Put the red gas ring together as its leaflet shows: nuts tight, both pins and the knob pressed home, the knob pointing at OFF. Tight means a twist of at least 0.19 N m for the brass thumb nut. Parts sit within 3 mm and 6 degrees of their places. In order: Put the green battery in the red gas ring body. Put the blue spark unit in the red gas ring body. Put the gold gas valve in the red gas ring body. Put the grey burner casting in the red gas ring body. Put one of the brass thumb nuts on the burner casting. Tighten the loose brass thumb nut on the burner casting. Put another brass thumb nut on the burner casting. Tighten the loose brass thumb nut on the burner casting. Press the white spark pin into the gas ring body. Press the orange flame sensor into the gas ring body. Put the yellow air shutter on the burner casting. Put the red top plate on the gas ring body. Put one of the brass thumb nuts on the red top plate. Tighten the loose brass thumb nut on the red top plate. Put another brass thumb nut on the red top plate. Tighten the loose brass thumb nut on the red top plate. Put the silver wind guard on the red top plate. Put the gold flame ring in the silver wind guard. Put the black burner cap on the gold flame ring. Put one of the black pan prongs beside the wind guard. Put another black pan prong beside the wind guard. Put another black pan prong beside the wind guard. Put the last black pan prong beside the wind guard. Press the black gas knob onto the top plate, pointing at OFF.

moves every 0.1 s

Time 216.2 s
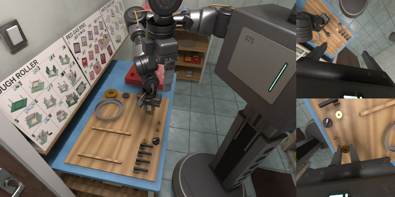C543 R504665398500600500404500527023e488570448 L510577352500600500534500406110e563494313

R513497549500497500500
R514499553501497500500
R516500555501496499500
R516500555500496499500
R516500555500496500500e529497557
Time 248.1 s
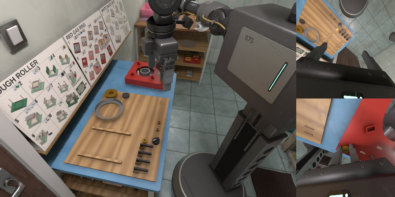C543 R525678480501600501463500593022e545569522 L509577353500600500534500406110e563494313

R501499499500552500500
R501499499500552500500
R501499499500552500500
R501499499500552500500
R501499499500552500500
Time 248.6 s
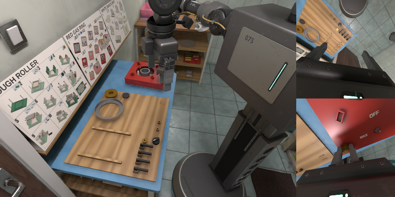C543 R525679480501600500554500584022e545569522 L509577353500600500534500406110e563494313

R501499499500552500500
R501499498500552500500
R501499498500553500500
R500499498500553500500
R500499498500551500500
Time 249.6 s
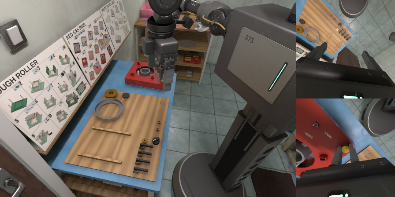C543 R526679480500600499570500429022e545568522 L510577353500600500534500406110e563494313

hold
hold
R500499499500501500514
R500499499500501500511
hold
hold
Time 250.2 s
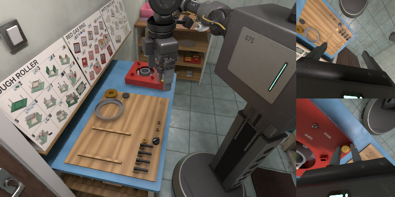C543 R525678479500600499568500427033e545568522 L510577352500600500534500406110e563494313

hold
hold
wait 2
R500491499
R500483497500499500500
R498479493500495500500
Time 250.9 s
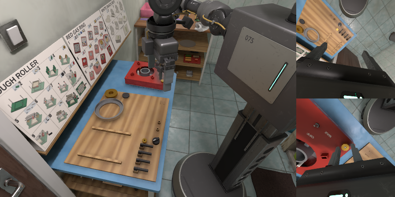C543 R526675479500600499569500427033e545566523 L510577353500600500534500406110e563494313

R497479487500491500500
R495481479500486500500
R492485471500481500500
R490490463500475500500e481547487
R489494458500471500503e470548479
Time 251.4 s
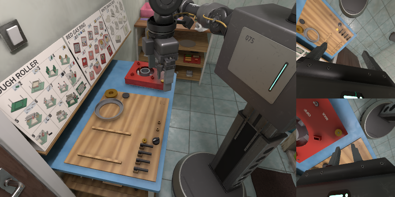C543 R523666467500600499587499450033e541576520 L510577353500600500534500406110e563494313

R489497463500473500500e466531476
R491499472501478500500e467512478
R493500476501480500500e470503481
R494500477500481500500e472500480
R493499474500477500500e470500476
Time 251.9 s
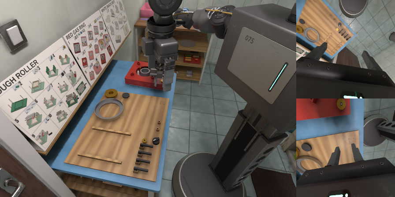C543 R518665451500600499600500490036e525584509 L510577352500600500534500406110e563494313

R491499464500468500500e461500466
R488500456500459500500e456499456
R487500453500456500500e456492452
R488500452500455500500e458485449
R488499454500455501500e462478446
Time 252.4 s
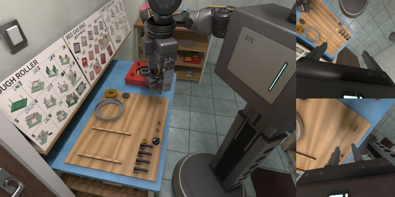C543 R512665429501600500581500559036e503580486 L509577352500600500534500406110e563494313

R488499455500455501500e466473444
R488499455500455500500e472475444
R488499453500455500500e479486448
R487499452500455500500e485496452
R486500450500456500500e488498451
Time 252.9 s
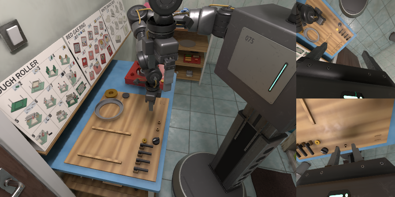C543 R506665404500600500511500599036e490571457 L510577352500600500534500406110e563494313

R486501449500457500500
R488502451499460500500
R489504454499466500500
R490507460499473500500
R491511467500479500500
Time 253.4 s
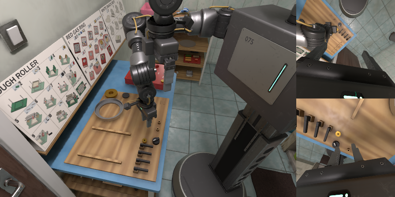C543 R499667379501600500446500584036e487572432 L510577352500600500534500406110e564495313

R493516477500485501500
R496522485499490501500
R498526491499494500500
R499529497500497500500
R500526499
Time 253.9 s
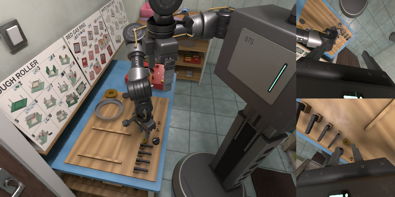C543 R497679371501600500432500573036e489580423 L510577352500600500534500406110e564495313

R500520500
R500511500
R500505500
hold
hold
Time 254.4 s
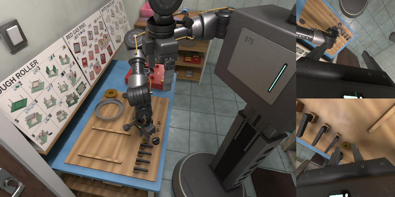C543 R497685372500600500432500574036e490584423 L510577352500600500534500406110e564495313

hold
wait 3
R501505501
R501511501
R501514500
R500514500
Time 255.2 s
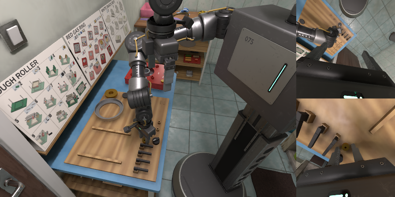C543 R497690372500600500432500574036e490587422 L510577352500600500534500406110e564495313

R500511500
R500508500
hold
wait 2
R500500500500500500464
hold
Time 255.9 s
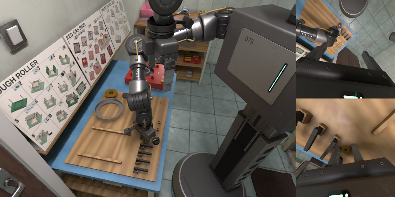C543 R497692372500600500432500574036e491590422 L510577352500600500534500406110e564495313

hold
hold
hold
hold
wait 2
R500492500
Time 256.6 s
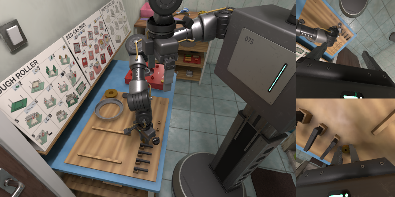C543 R497692372500600500432500573023e491590422 L510577352500600500534500406110e564495313

R500484500
R500474500
R501467500
R501464500
R501465502
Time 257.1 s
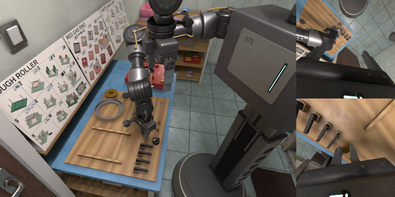C543 R497677372500600500432500573023e489580424 L510577352500600500534500406110e564495313

R501469507
R503475513
R506481522
R508485530500501500500
R510490538
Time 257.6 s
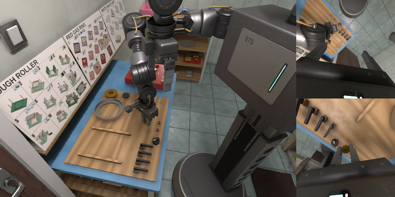C543 R500665383499600500433500574023e487572434 L510577352500600500534500406110e564495313

R512493544
R514497549500501499500
R514499552e508496549
R515500554500501500500
R515500554501501500500
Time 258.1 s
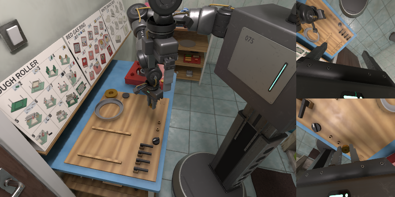C543 R507664410500600499434500575023e491570460 L509577352500600500534500406110e563494313

R516500554501502499500
R515500555
R515500554500502500500
R515500554
R515500555500502500500
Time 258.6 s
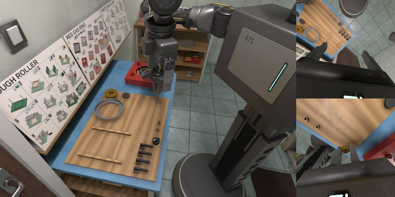C543 R515664439500600500436500577023e505571491 L510577353500600500534500406110e563494313

R515500554
R516500555501502500500
R515500553
R514499553500502500500
R514499554
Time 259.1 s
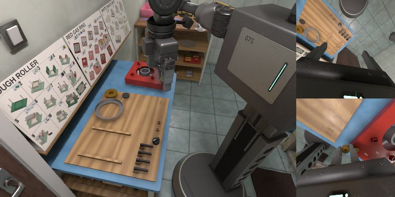C543 R522664468500600500439500579023e536570518 L509577352500600500534500406110e563494313

R515500554500501500500
R515500555501501500500e567499522
R515500554501502500500e564500517
R515500554e559501510
R516500555501501500500e552500505
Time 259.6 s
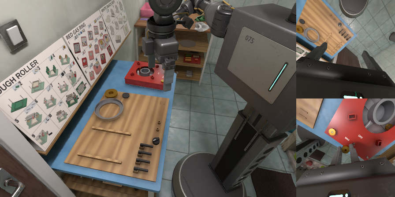C543 R530664497500600500441500581023e571569529 L510577353500600500534500406110e563494313

R515500553e544499502
R514501552500501500500e536498500
R513502549500501500500e528499499
R511504542501501500500
R508505532
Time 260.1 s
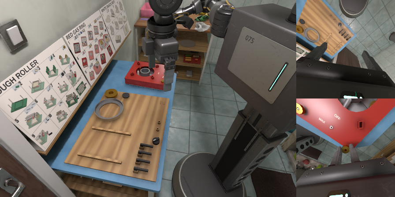C543 R537666523500600500442500582023e589568530 L510577353500600500534500406110e563494313

R505506520
R503507510
R501504504
R500501501
hold
hold
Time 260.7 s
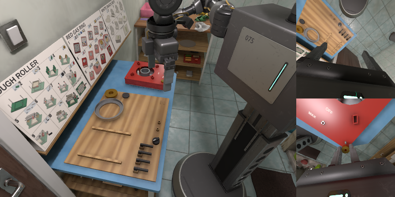C543 R538668527500600501442500582023e590568530 L510577353500600500534500406110e563494313

hold
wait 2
R500505500
R501511500
R501513500
R500512500e498506500
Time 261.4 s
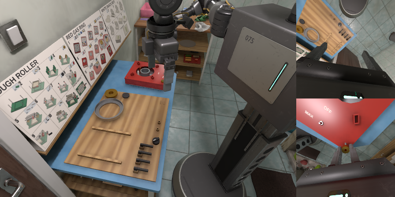C543 R538673527501600500442500582023e589569530 L510577353500600500534500406110e563494313

R500510500e498506500
R500508499e498504500
R501506499e499502500
R500505500e499502500
R500503500
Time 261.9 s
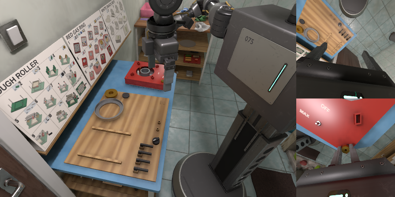C543 R538677527500600500442500582023e588571530 L510577352500600500534500406110e564495313

hold
hold
hold
R500502500
R500504500
R500504500
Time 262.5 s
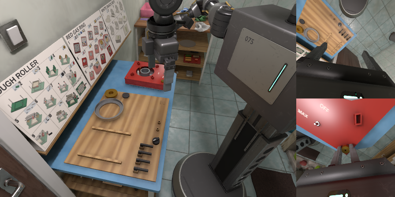C543 R538678527500600501442500582023e587572530 L510577352500600500534500406110e564495313

R501503500
hold
R501502499500504500500
R501502499500523500500e504507499
R501502499500544500500
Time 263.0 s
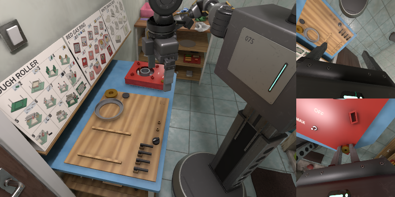C543 R538678527500600501461500592023e587573530 L510577352500600500534500406110e564495313

R501502499500554500500e508513498
R501502499500557500500
R501502499500558500500e506513498
R501502499500557500500
R501502499500557500500e507515497
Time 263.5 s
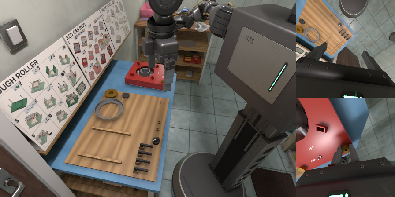C543 R538678527501600500560500580023e590579529 L510577352500600500534500406110e563494313

R501502498500557500500
R501501498500557500500e502505499
R500501498500557500500
R500501498499557500500e500501500
R500501498499558500500
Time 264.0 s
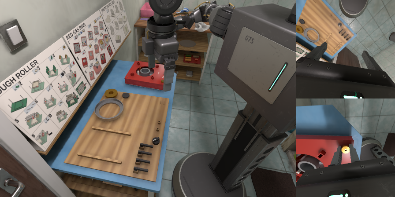C543 R538678527500600500599500489023e592582528 L510577353500600500534500406110e563494313

R500501498500558500500e502503499
R500501498500558500500e500499500
R500501498500557500500
R500501498500557501500e500500500
R499501498499557501500
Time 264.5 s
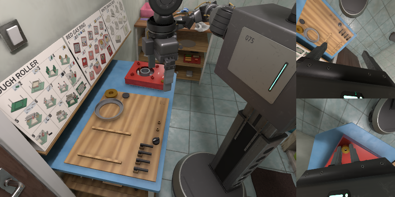C543 R538678527500600500540500409023e592582528 L510577353500600500534500406110e563494313

R499501499499557501500
R499501499500558500500e499500500
R499501499500558500500
R499501499500557500500e500500500
R499501499500557501500e501500500
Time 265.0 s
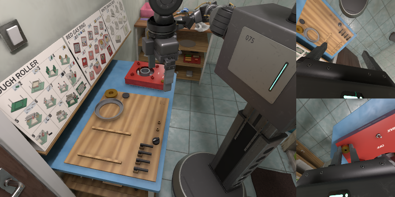C543 R538678527500600500441500419023e593583528 L510577352500600500534500406110e563494313

R499501499500557501500
R499501499500553500500
R499501499499534500500e503509498
hold
R499501500500502501500
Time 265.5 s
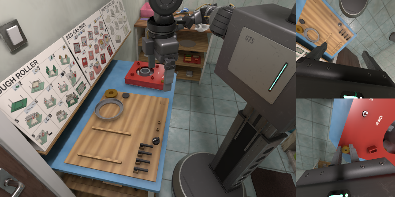C543 R538678527500600500405500468023e593585527 L510577352500600500534500406110e563494313

hold
hold
R499501500500500500515
R499501500500500500510
hold
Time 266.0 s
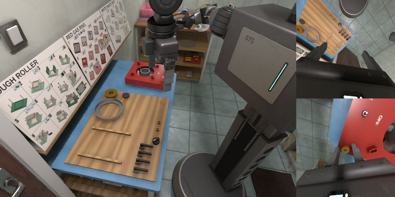C543 R538679527500600500405500468038e593585527 L510577352500600500534500406110e563494313

R500500499
hold
hold
R501499500500496500500
R500500500500478500500
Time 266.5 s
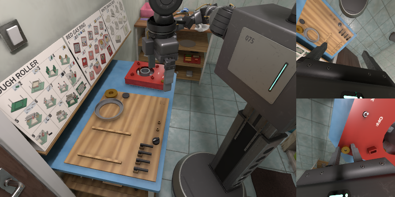C543 R538678527500600500407500462033e593585527 L510577352500600500534500406110e563494313

R500500500500459500500e497491502
R500500500500449500500
R501499500500447500500e496490502
R501500500500446500500
R500500500500447500500
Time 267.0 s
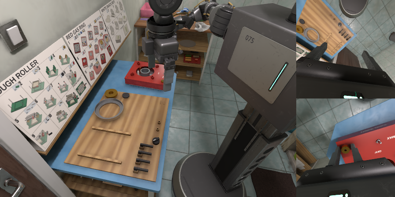C543 R538679527500600500476500403033e591579528 L510577352500600500534500406110e563494313

R500500500500447499500e494489502
R500499500500447500500
R500500500500447500500
R501500500500446500500e493488502
R501500500500447500500
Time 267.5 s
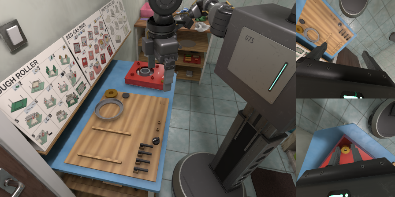C543 R538679527500600500567500425033e587573529 L510577352500600500534500406110e563494313

R500499500500447500500e494490501
R500499499500446500500
R500500499500447500500e495492500
R500500500500447500500
R500500500500447501500
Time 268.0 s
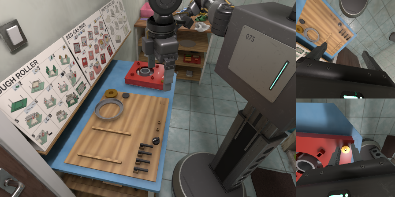C543 R538679527500600500599500514033e584568530 L510577352500600500534500406110e563494313

R501500500500447500500e494492501
R500499500500447500500
R499499500500447500500
R500500500500447500500e494493500
R500500499500447500500
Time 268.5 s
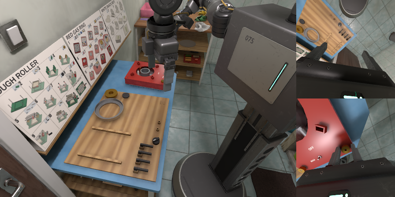C543 R538679527500600500543500590033e580563530 L510577352500600500534500406110e563494313

R501500500500447500500
R500500500500447501500e496493500
R500500500500446500500
R500499500500448500500e493496499
R500500500500447500500
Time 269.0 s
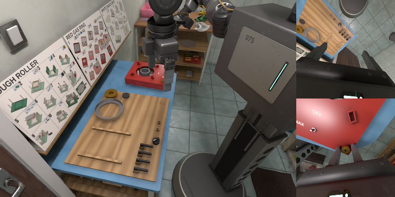C543 R538679527500600500449500586033e576560530 L510577352500600500534500406110e563494313

R501499500500446500500
R501499499500450500467e494495499
R500500499500469500500
R499500500500489500500
R500500500
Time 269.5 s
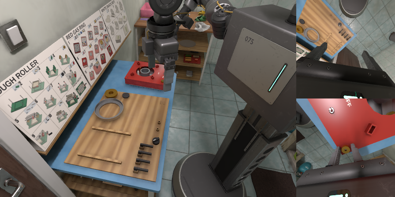C543 R538679527500600500410500544033e574558529 L510577352500600500534500406110e564495313

hold
hold
hold
hold
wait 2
R501500499500523500500
